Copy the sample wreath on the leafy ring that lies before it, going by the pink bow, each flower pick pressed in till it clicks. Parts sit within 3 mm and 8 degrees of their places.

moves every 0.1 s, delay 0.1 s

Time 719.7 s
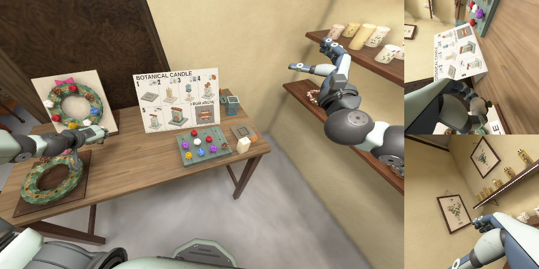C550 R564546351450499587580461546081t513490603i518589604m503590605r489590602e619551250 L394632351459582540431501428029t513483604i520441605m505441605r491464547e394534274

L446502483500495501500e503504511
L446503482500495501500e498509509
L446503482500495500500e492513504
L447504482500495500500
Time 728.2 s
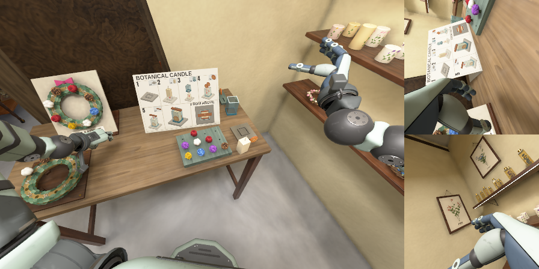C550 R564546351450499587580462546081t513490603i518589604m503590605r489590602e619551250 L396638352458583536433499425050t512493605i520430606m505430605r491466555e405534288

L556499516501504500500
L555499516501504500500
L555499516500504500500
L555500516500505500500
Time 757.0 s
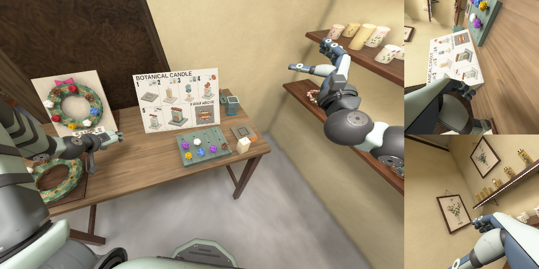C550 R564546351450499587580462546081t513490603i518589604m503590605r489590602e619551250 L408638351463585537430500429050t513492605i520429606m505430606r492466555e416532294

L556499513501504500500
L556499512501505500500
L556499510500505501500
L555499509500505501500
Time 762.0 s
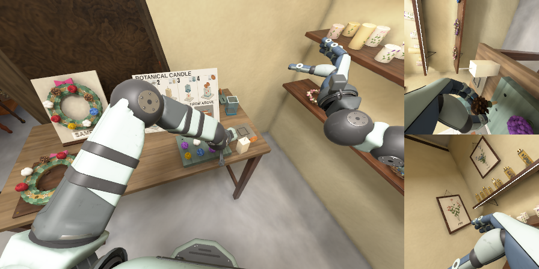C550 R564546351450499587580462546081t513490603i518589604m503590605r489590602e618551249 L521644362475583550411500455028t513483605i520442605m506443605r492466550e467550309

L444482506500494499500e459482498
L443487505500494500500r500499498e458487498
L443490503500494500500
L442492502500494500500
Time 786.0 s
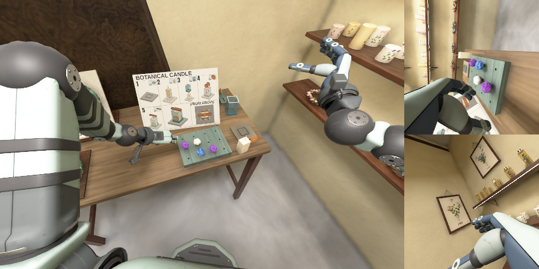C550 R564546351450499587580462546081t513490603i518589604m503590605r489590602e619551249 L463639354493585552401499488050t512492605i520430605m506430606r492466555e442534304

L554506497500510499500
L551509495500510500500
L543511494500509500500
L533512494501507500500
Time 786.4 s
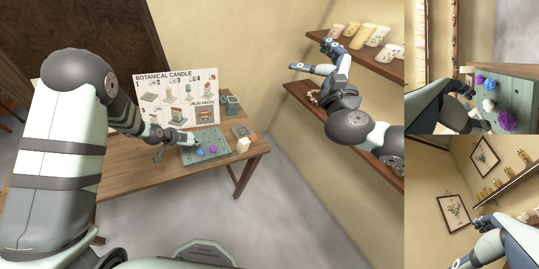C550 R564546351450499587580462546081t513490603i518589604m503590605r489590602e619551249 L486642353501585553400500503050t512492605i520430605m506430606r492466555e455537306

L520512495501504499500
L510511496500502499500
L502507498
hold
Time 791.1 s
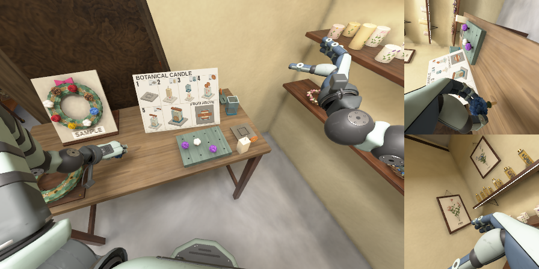C550 R564546351450499586580461546081t513490603i518589604m503590605r489590602e619551249 L412641340470585543417500444028t513484604i520442605m506443606r492464546e412535295

L447500484500487500500
L447500483500487501500
L448501483500486501500
L449502482500486500500
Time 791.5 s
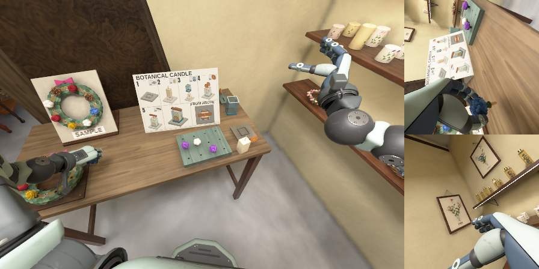C550 R564546351450499586580461546081t513490603i518589604m503590605r489590602e619551250 L387642333462585536431500427028t513484604i520442605m506443606r492464546e403537289

L451503481500487500500
L458505483500489500500
L467507486501491501500
L481510491501494501500
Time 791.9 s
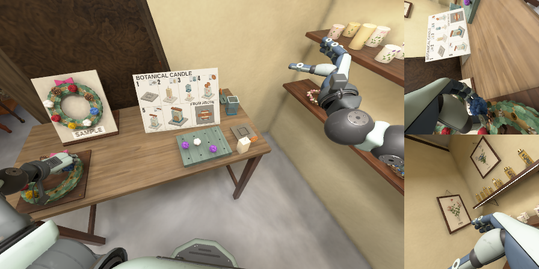C550 R564546351450499586580461546081t513490603i518589604m503590605r489590602e619551250 L366643325456585528446500416028t513484604i520442605m506443606r492464546e395541284

L492511495500497500500
L498507498
hold
hold
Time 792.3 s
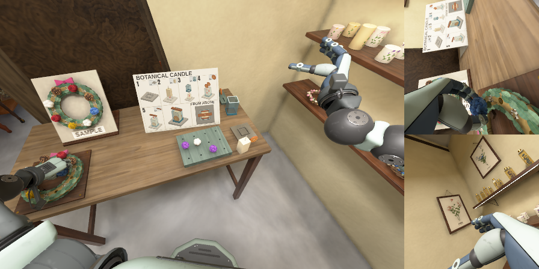C550 R564546351450499587580461546081t513490603i518589604m503590605r489590602e619551250 L361647323454585526451500413028t513484604i520442605m506443606r492464546e392545282

hold
hold
L501499499
L503499499
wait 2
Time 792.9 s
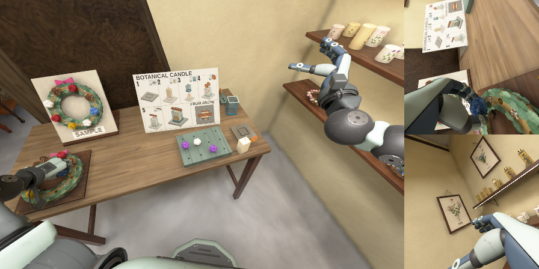C550 R564546351450499587580461546081t513490603i518589604m503590605r489590602e619551250 L361647323454585526451500413028t513484604i520442605m506443606r492464546e392545282

hold
L500501498
L500504498
L501506498
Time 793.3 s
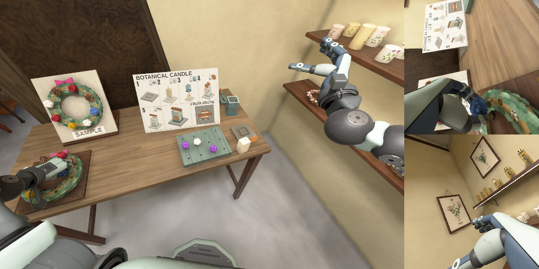C550 R564546351450499587580461546081t513490603i518589604m503590605r489590602e619551250 L361648323454585526451500413028t513484604i520442605m506443606r492464546e392545282

L501506499
L500506499
L500507499
hold
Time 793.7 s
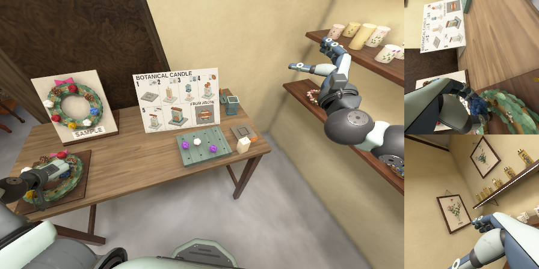C550 R564546351450499587580461546081t513490603i518589604m503590605r489590602e619551250 L361651323454585526451500413028t513484604i520442605m506443606r492464546e390547282

hold
hold
L500502501497500499500t502478494i498511497m499512495r500500501
L499504502494500498500t503467488i498516495m499517492
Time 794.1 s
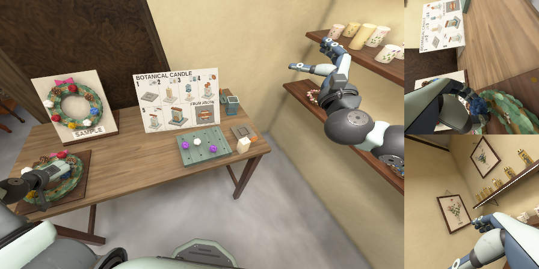C550 R564546351450499587580461546081t513490603i518589604m503590605r489590602e619551250 L361652323454585526451500413028t513484604i520442605m506443606r492464546e390548282

L499505502495500498500t504464486i498518494m499518491
L500505500t504464486i498519494m499519492
L499507499
L498508498
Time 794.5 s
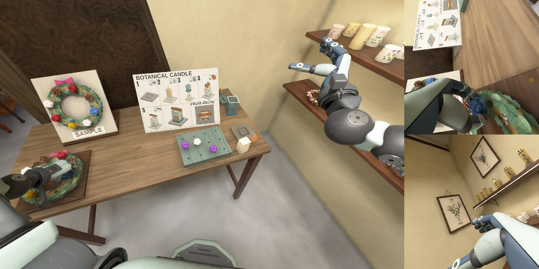C550 R564546351450499587580462546081t513490603i518589604m503590605r489590602e619551250 L361654323456588521451496413027t513483604i521442605m505443605r492464547e391549284

L498509497
L497511498
L496511498
Lt505463485m500518492r500500499
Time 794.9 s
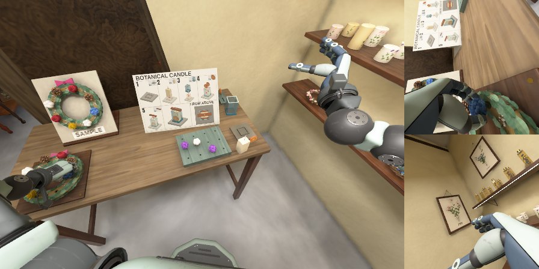C550 R564546352450498587580462546081t513490603i518589604m503590605r489590602e618551251 L360655324456587522450497413027t511483604i521443605m505444605r492464547e389551285

hold
hold
L498504498t505466487i497516495m499516493
L499498499t504471490i497513496m499514494
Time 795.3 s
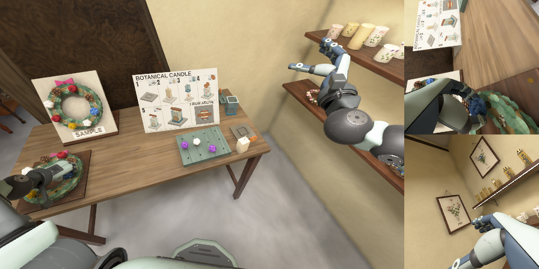C550 R564546352450498587580462546081t513490603i518589604m503590605r489590602e618551251 L360655324456587522451497413027t511483604i521444605m506444605r492464547e388551285

L499496499t504474492i498512496m499512495
L500495499t503477494i498510497m499511496
Lt502479494m499510496
Lt501480495i498509497
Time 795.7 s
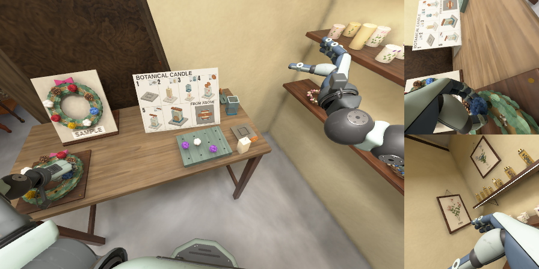C550 R564546352450499587580461546081t513490603i518589604m503590605r489590602e619551249 L361654323457588521451496413028t512484604i521443605m506443605r492464546e391549284

L500496499t500481496i499509498m500510497
Lt500483496m500509496
Lt500487497i499507498m500507497
L501499499t500496499i499503499m499503499
L501502499t500501500i499500500m499500500
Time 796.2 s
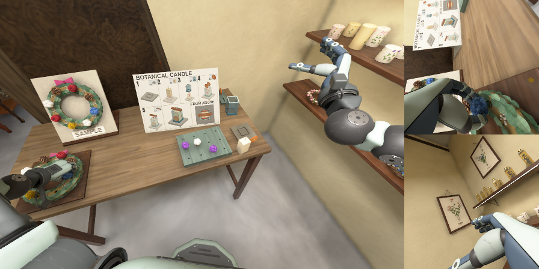C550 R564546351450499587580461546081t513490603i518589604m503590605r489590602e619551249 L361654323457588521450496413029t513484604i521442605m506442606r492464546e391549284

Li499499500
Lt500501500i500499500m500499500
L500500499i500499500m500499500
L500499499t500502500i500497500m500497500
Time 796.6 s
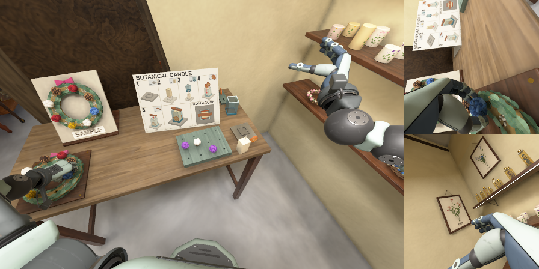C550 R564546351450499587580461546081t513490603i518589604m503590605r489590602e619551250 L361655323456587521451496413032t512486604i520440605m505441606r492464546e390550284

L500494499t500505500i500493500m500492500r500501503
L501489499t500507500i500491500m500489500r500501504
L503481500t500505500i500492500m500491499r500501504
L507474504500501500500r500501505
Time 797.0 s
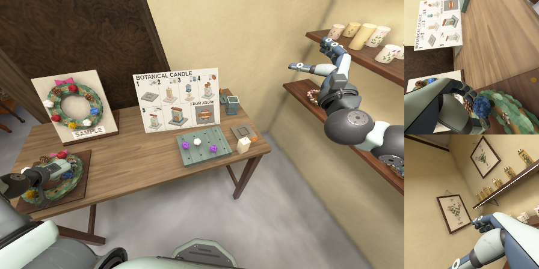C550 R564546351450499587580461546081t513490603i518589604m503590605r489590602e619551250 L361652323456588521451496413046t512491605i520433605m505432606r492465549e392548284

L520474514500502500500r500501505
L533478523500504501500
L542484529501506501500e526481512
L547488530501506500500t500499500r500500501
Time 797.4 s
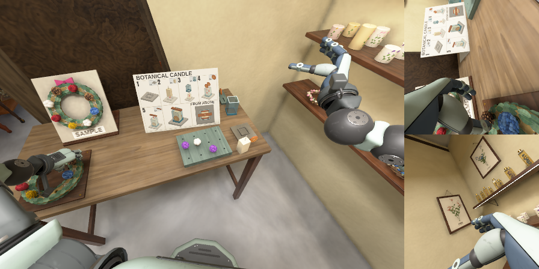C550 R564546351450499587580461546081t513490603i518589604m503590605r489590602e619551250 L371642331457587523447496415050t512493604i520430605m505429605r492466555e400539288

L549491528501506500500
L550493526501506500500
L551495525501506500500
L553496523501506500500
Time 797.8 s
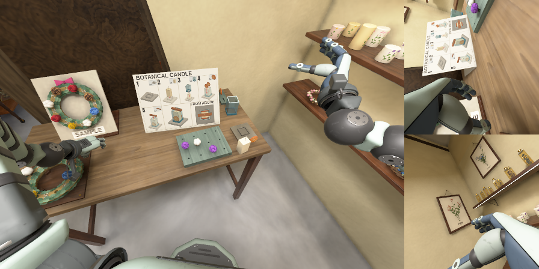C550 R564546351450499587580462546081t513490603i518589604m503590605r489590602e619551250 L391639343459587528440497420050t512492604i520430605m505429605r492466555e411534293

L553497522501506500500
L554497521501506500500
L554498519501506500500
L554498518501506500500
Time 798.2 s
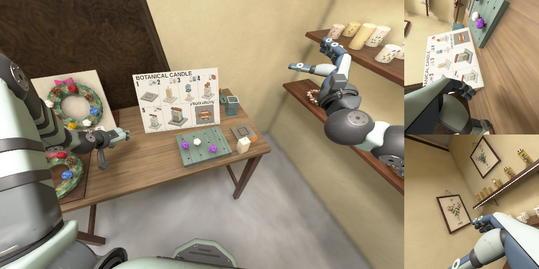C550 R564546351450499587580462546081t513490603i518589604m503590605r489590602e619551249 L411638352461586532434498425050t512492604i520430605m505429605r492466555e425532298

L554498516501507500500
L555499515501507500500
L555499514501506500500
L556500513501506500500
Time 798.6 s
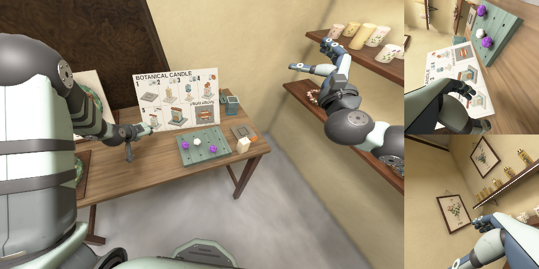C550 R564546351450499587580462546081t513490603i518589604m503590605r489590602e619551249 L434638360464586537427499432050t512492604i520430605m505429605r492466555e440531302

L556501511501506500500
L556502509501506500500
L556502507501506500500
L556503505501507500500
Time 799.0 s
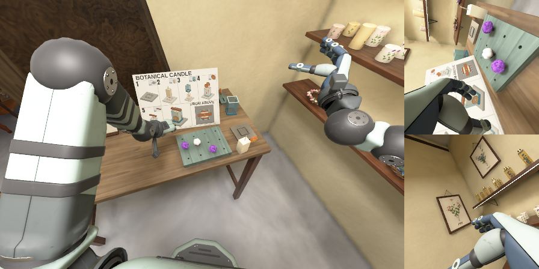C550 R564546351450499587580462546081t513490603i518589604m503590605r489590602e619551249 L461639365468585541421499439050t512492604i520430605m505429605r492466555e456533302

L556506502501507500500e524510501
L554509500501506500500e510511505
L545511499501505500500e503513508
L533513498501504500500e507515507
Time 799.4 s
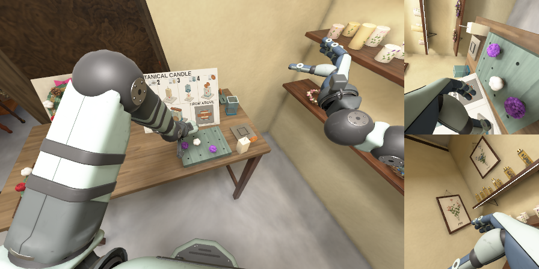C550 R564546351450499587580462546081t513490603i518589604m503590605r489590602e618551249 L485642367472585545415500447050t512492604i520430605m505429605r492466555e465536302

L520513497501503500500e509514506
L510512497e502513507
L503507498e497508506
hold
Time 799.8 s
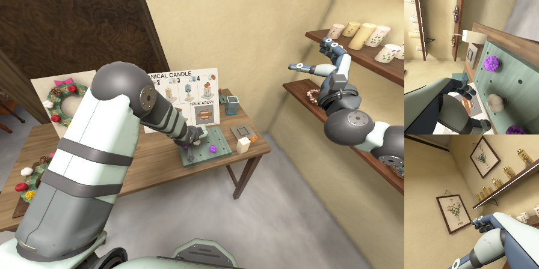C550 R564546351450499587580462546081t513490603i518589604m503590605r489590602e618551249 L493648366473584546414500450050t512492604i520430605m505429605r492466555e468541305

hold
hold
L499500499
hold
L499503499t500496500i500503500m500503500
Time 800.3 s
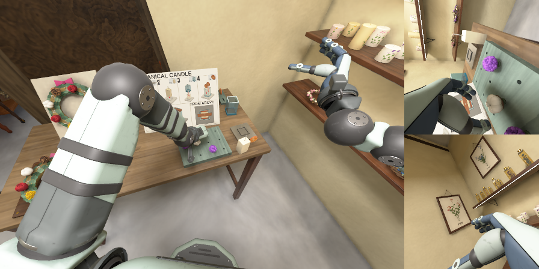C550 R564546351450499587580462546081t513490603i518589604m503590605r489590602e618551249 L493648366473584546414500450050t512492604i520430605m505429605r492466555e467542305

L499510499t500495500i500505500m500505500
L499516499t500495500
L499518499t500496500i500505500m500505500
L499516499t500496500i500505500m500505500
